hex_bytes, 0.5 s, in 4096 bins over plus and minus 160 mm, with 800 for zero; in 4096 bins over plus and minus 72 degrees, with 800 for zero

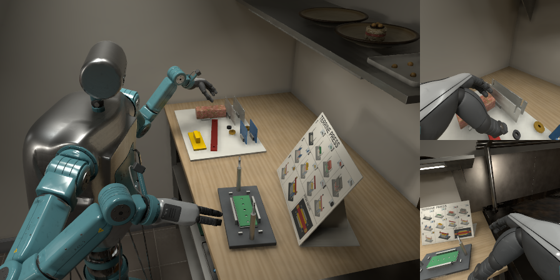R -38 623 736, 29 65 71, 93 0 -37, 96, tips 15 -12 123, 24 105 124, 6 106 125. L 9 730 1698, 67 73 -10, -14 -1 -99, 72, tips 15 -4 124, 24 -90 125, 6 -91 125. Base. Camera 893, 0 50 87, 100 0 0

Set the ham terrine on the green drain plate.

8008008008008008000008008008008008008008008008004F94217D89268826D1400800800800800800800800800800800800800
